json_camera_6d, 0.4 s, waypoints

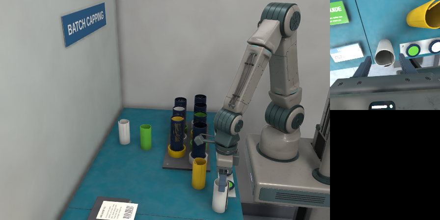R 192 237 988, 0 90 43, 20 -42 88, 67. Base. Camera 756, 0 -90 -43
{"arm": {"position": [0.192, 0.237, 0.988], "rotation": [-0.979, -0.090, 0.182, 0.203, -0.420, 0.884], "gripper": 0.067}, "base": [0.000, 0.000, 0.000]}

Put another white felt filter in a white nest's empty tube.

{"arm": {"position": [0.191, 0.239, 0.988], "rotation": [-0.979, -0.090, 0.182, 0.203, -0.419, 0.885], "gripper": 0.027}, "base": [0.000, 0.000, 0.000]}
